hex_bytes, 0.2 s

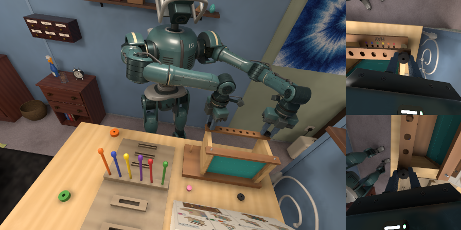R 214 497 477, 2 100 1, 21 0 -98, 27. L 463 499 447, 0 100 0, 96 0 -30, 27. Base. Camera 719, 6 69 72, 100 -9 0

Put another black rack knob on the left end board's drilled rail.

7FB8088037F87DDD2DFFF7FB7FC80280C7FDD33FFD800800800
